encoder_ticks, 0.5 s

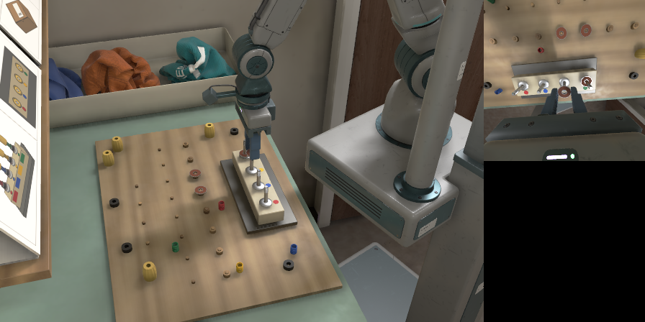R joints -59 21 4 132 -2 28 -3, 223 324 114, -1 0 -100, 93 -37 -1, 25. Torso joints 517. Base. Camera -543 916 867, 63 -46 -63, -59 -81 0
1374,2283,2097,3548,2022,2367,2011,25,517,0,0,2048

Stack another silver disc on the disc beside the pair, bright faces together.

1348,2325,2067,3552,2041,2320,1993,20,517,0,0,2048
